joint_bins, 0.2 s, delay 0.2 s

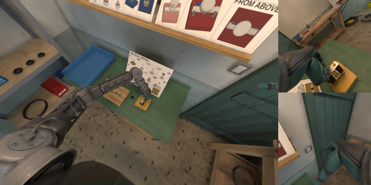R joints 113 61 -84 121 -115 98 -55, 539 -258 613, 49 29 -82, 50 -87 0, 96, tips 15 -12 123, 21 106 124, 4 106 125, -13 107 122. L joints 36 33 -44 83 82 -83 -77, 496 149 156, 0 0 -100, 27 96 0, 4, tips 17 -32 106, 18 -59 108, 6 -44 67, -10 -41 60. Torso joints 523. Base. Head 31 64. Camera 214 31 846, 38 22 -90, 51 -86 0

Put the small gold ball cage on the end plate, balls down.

128 128 128 128 128 128 128 255 128 128 128 128 128 128 128 128 128 128 128 128 128 128 128 128 128 128 128 4 128 128 128 128 128 128 128 128 128 128 128 128 128 128 128 128 128 128
